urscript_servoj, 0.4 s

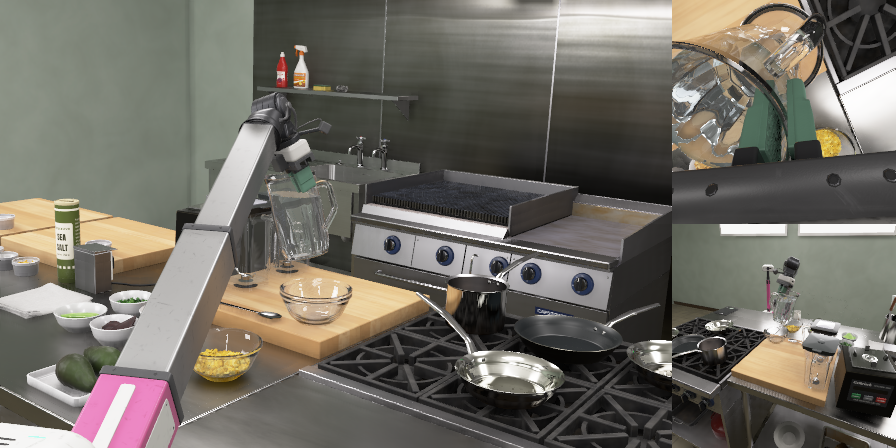R joints 62 117 313 327 -23 -102 36, 385 -1000 359, -24 -37 -90, -95 30 13, 9. Camera -754 359 655, 60 -77 -21, -79 -62 3
servoj([1.0857, 2.0464, 0.313, 0.327, -0.4097, -1.7860, 0.6198])
rq_move(230)

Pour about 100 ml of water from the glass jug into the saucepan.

servoj([1.1804, 2.0526, 0.312, 0.327, -0.4011, -1.7674, 0.6152])
rq_move(255)
